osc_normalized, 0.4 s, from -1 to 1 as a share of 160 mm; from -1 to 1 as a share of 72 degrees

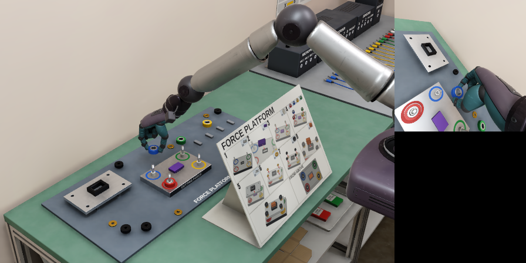R 722 207 102, 0 0 -100, 92 38 0, 16, tips 15 25 124, 15 66 125, 6 44 63, -10 41 57, -22 41 51. Base. Camera -165 1119 951, 52 -67 -53, -78 -62 1

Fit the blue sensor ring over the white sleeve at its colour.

[-0.070, 0.092, -0.027, 0.000, 0.000, -0.020, 0.98, 0.000, 0.000, 0.000, 0.000, 0.000, 0.000, 0.000, 0.005, -0.006, -0.001, 0.007, -0.007, -0.002, 0.006, -0.005, 0.000, 0.000, 0.000]
